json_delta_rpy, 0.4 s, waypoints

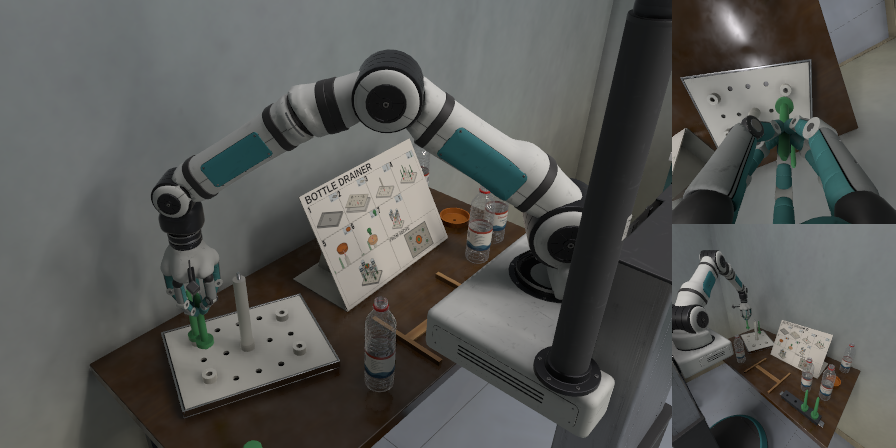R 578 384 218, 0 -1 -100, 99 10 0, 8, tips 0 -12 146, 12 -4 147, 7 10 146, -7 10 147, -11 -4 147. Base. Camera -268 843 997, 60 -59 -54, -71 -70 -2

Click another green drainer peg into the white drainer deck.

{"arm": {"position": {"x": -3.8, "y": 4.7, "z": -28.0}, "rotation": {"roll": 0.0, "pitch": 0.1, "yaw": 0.5}, "grip": 0.00, "thumb": {"thumb_x": 0.0, "thumb_y": 10.1, "thumb_z": -5.7}, "index": {"index_x": -17.0, "index_y": 4.4, "index_z": -10.1}, "middle": {"middle_x": -7.2, "middle_y": -11.9, "middle_z": -8.0}, "ring": {"ring_x": 9.4, "ring_y": -12.7, "ring_z": -9.0}, "little": {"little_x": 16.0, "little_y": 4.2, "little_z": -10.0}}, "base": {"forward": -0.1, "left": -0.1, "turn_left": 0.0}}
